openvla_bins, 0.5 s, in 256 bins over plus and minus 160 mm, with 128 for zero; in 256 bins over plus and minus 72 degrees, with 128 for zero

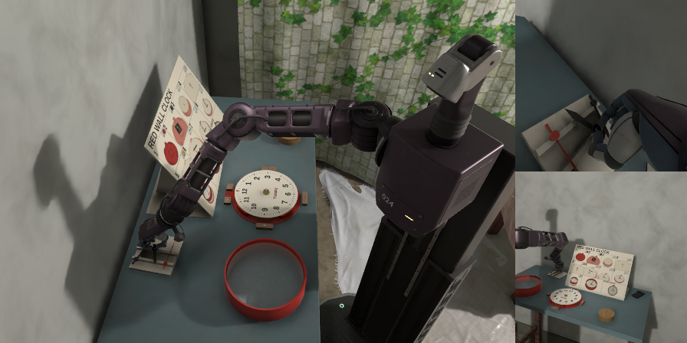R -294 217 1254, -1 70 72, -100 5 -7, 3, tips 14 27 90, 16 48 92, 6 37 54, -8 34 49, -18 34 44. Base. Camera 1092, 1 -70 -72

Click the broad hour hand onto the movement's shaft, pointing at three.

147 112 110 128 128 128 0 128 128 128 128 128 128 128 128 128 128 128 128 128 129 127 128 128 128
